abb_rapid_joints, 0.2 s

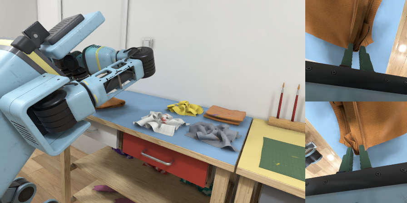R joints 159 19 -88 127 98 -96 33, 417 -52 823, 36 -11 -92, 89 -25 38, 16. L joints 147 34 -79 130 90 -93 -9, 454 88 825, 36 -10 -93, -89 25 -38, 16. Torso joints 158. Base. Camera -184 -723 1058, 85 48 -23, 51 -86 9
T_ROB_R: MoveAbsJ [158.5,18.8,-87.8,126.7,98.3,-96.1,32.5], vmax, fine, tool0;
T_ROB_R: g_MoveTo 15.9;
T_ROB_L: MoveAbsJ [147.0,34.1,-78.9,130.0,90.4,-93.2,-9.0], vmax, fine, tool0;
T_ROB_L: g_MoveTo 15.9;
Set_torso [158.2];
Set_base [0.0,0.0,0.0];

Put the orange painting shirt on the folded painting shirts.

T_ROB_R: MoveAbsJ [157.2,20.3,-85.2,124.2,103.3,-95.9,29.5], vmax, fine, tool0;
T_ROB_L: MoveAbsJ [147.9,33.0,-78.3,125.9,97.2,-95.2,-11.5], vmax, fine, tool0;
Set_base [-0.1,0.0,0.0];
